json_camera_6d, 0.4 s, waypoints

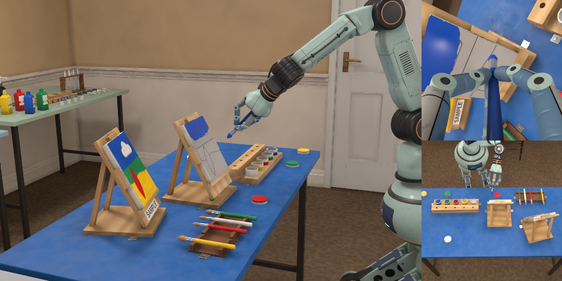R 94 -52 1630, -55 60 59, 66 74 -14, 5, tips 0 -9 145, 11 6 145, -10 5 145. Base. Camera 608, -1 -97 -25
{"arm": {"position": [0.094, -0.052, 1.630], "rotation": [0.521, -0.307, 0.797, 0.657, 0.740, -0.144], "gripper": 0.005, "thumb": [0.000, -0.009, 0.145], "index": [0.011, 0.006, 0.145], "middle": [-0.010, 0.005, 0.145]}, "base": [0.000, 0.000, 0.000]}

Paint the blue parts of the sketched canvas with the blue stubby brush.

{"arm": {"position": [0.050, -0.057, 1.542], "rotation": [0.415, -0.267, 0.870, 0.598, 0.801, -0.039], "gripper": 0.009, "thumb": [-0.001, 0.007, 0.135], "index": [-0.015, -0.006, 0.127], "middle": [0.016, -0.007, 0.126]}, "base": [0.000, 0.000, 0.000]}
